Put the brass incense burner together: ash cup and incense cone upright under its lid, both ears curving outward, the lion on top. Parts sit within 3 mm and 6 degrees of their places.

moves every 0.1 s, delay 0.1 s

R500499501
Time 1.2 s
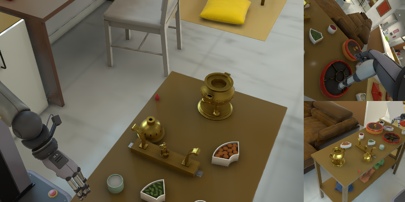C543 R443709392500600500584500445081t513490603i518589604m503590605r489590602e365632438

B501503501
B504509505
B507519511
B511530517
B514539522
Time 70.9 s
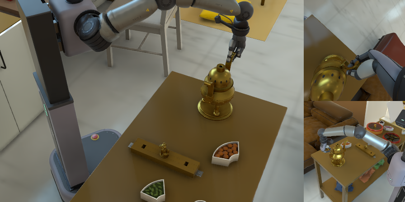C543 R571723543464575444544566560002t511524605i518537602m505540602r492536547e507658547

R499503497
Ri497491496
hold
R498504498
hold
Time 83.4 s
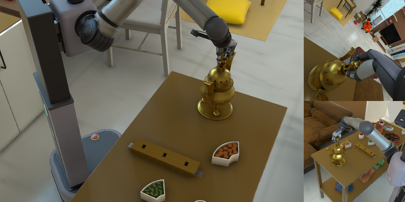C543 R560709525498600498567503574016t512520604i520548605m505551605r491536547e495643553

hold
hold
R499501500
hold
R499503500501500500500
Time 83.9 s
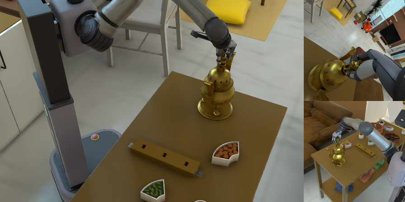C543 R560709525498600498567503574016t512521604i520547605m505551605r491536547e495643554

R499505500502501500500
R498508500503502500500
R498511500
R499514500
R499515500
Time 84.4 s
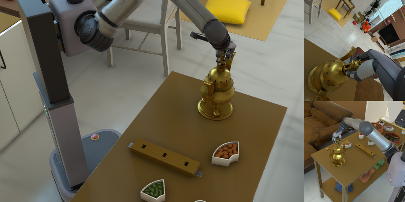C543 R560710525498600501568500573015t512521604i520547605m505551605r491536547e496643553

R499516500
R499516500
R499517500
R499517499
R499518499
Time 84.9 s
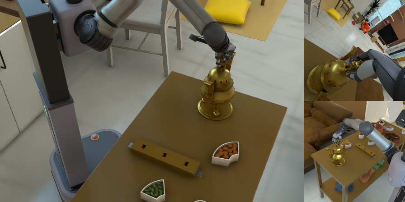C543 R560712525500600502568499573016t511520604i519546605m505550604r491536547e496644552

hold
R499516499
R499511499
R499507499
R499502499
R499500499
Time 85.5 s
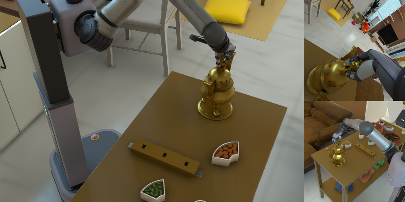C543 R560712525499600502568499573016t511520604i519546605m505550604r491536547e496643552

hold
R499500500
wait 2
Rt501506499i500497499m500497499
R499499501t499500500i500499500m500499500
Rt500499500i500502500m500502500
R498498500t500498500i500503500m500503500
R498497499t500497500i500504500m500504500
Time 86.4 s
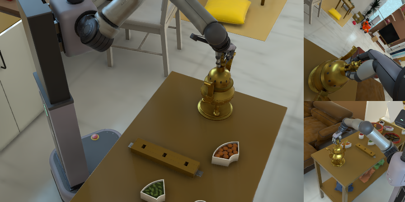C543 R560711525498600501568501573019t511519604i520548605m505552605r491536547e496643552

R499495498t500493500i500512500m500509500r500499502e501501501
R499489499t501485500i500521500m500517500r500499504e500500501
R499480500t501484500i500523500m500519500r500499504e497497501
R496468501t501491500r501499505e490490501
R490458501m500507500r501499504e485486503
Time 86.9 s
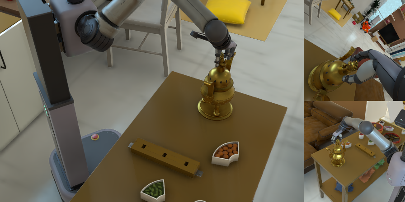C543 R560707524498600501568501573055t512504604i520571606m505571605r491535551e495643553

R480453502r500499504e479482507
R471454504e474481510
R469462504e474483511
R473471504
R483483502
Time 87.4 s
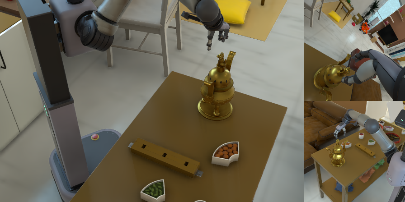C543 R550689525498600501568500573060t512503604i520575605m505575605r491533555e486636556

hold
hold
hold
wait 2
R499500502
hold
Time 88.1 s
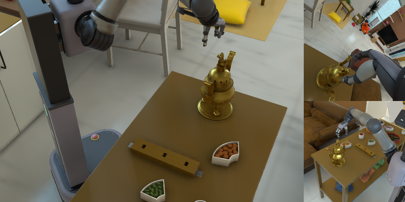C543 R547686525498600501568500573060t512503604i520575605m505575605r491533555e483634557

hold
hold
hold
hold
hold
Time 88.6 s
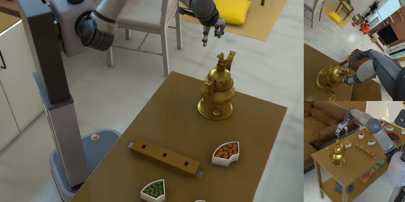C543 R547686526498600501568500573060t512503604i520575605m505575605r491533555e483634557

hold
hold
hold
hold
hold
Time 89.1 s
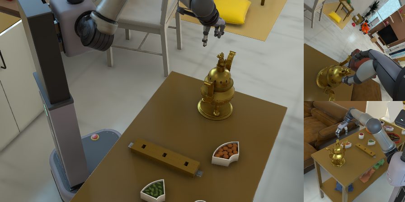C543 R547686526498600501568500573060t512503604i520575605m505575605r491533555e483634557

done
